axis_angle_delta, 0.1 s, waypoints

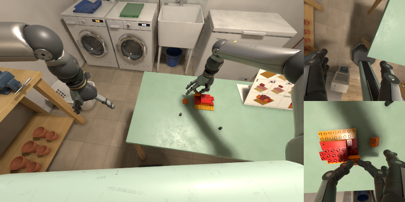R 608 -337 904, 0 1 -100, 17 99 1, 7, tips 0 -11 145, 23 78 145, 0 14 147, -23 77 145. L 422 242 1059, 0 0 -100, 0 -100 0, 126, tips 0 76 145, 23 -74 147, 0 -74 147, -23 -74 147. Base. Camera 127 -3 1527, 56 -2 -83, -4 -100 0

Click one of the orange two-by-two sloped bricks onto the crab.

right position: 0.0 -0.2 -0.6; rotation: -0.69 -0.06 0.72 0.7; gripper: 0.0; thumb: 0.0 0.8 -0.4; index: 0.0 0.0 0.0; middle: 0.0 -1.4 -0.6; ring: 0.0 0.0 0.0
left position: 0.0 0.0 0.0; rotation: -0.03 -1.00 0.02 0.1
